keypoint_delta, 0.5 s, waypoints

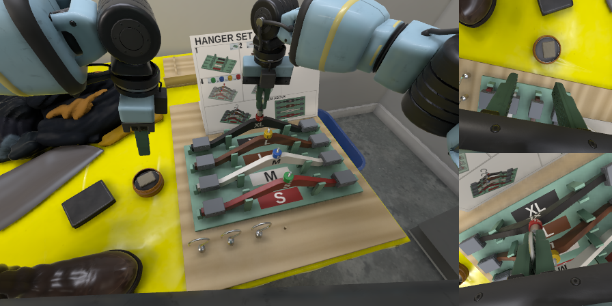R 87 357 449, 0 100 -1, 100 0 -2, 4. L -173 310 278, -22 98 -5, -23 0 97, 48. Base. Head -2 52. Camera 535, 0 79 61, 100 0 0

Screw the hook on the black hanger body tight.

R500501500514500516486500484 L500500500
